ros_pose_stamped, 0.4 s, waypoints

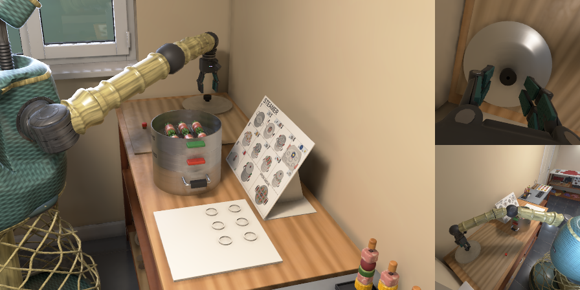R 1008 -2 106, -1 1 -100, -90 44 1, 62. Base. Camera -608 -1531 927, 66 60 -45, 68 -73 3
pose: {position: {x: 1.0084, y: -0.0019, z: 0.1060}, orientation: {x: 0.531, y: -0.847, z: -0.004, w: 0.001}}
gripper: {position: 0.0620}
base: {forward: 0.0000, left: 0.0000, turn_left: 0.000}

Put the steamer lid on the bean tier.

pose: {position: {x: 1.0067, y: -0.0017, z: 0.0660}, orientation: {x: 0.530, y: -0.848, z: -0.002, w: -0.002}}
